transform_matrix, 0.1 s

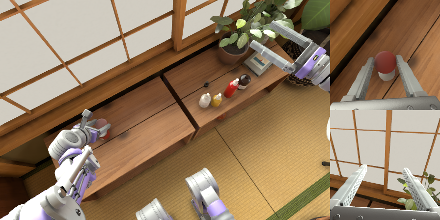R 401 -399 757, 96 26 -7, 25 -97 -6, 80. L 553 110 387, 35 -40 -85, -76 -65 -1, 49. Camera 222 17 1226, 28 -17 -94, -52 -85 0
right matrix: 0.082 0.254 0.964 0.401 -0.037 -0.965 0.258 -0.399 0.996 -0.057 -0.069 0.757; gripper: 0.080
left matrix: 0.549 -0.759 0.350 0.553 -0.646 -0.651 -0.399 0.110 0.531 -0.007 -0.848 0.387; gripper: 0.049

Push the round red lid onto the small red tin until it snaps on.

right matrix: 0.082 0.254 0.964 0.401 -0.037 -0.965 0.258 -0.399 0.996 -0.057 -0.070 0.757
left matrix: 0.550 -0.760 0.347 0.543 -0.647 -0.650 -0.398 0.121 0.528 -0.005 -0.849 0.386; gripper: 0.039
